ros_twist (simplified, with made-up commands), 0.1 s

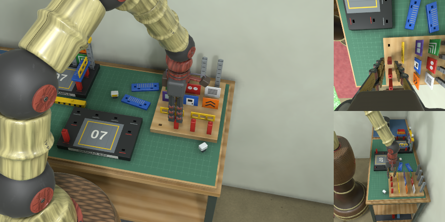R 536 -242 113, 0 0 -100, 100 -4 0, 30. Base. Camera -284 -338 1094, 64 10 -76, 16 -99 1

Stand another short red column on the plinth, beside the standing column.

twist: {linear: {x: 0.000, y: -0.001, z: -0.104}, angular: {x: 0.00, y: 0.00, z: 0.00}}
gripper: {position: 0.030}
cmd_vel: {linear: {x: 0.000, y: 0.000}, angular: {z: 0.00}}
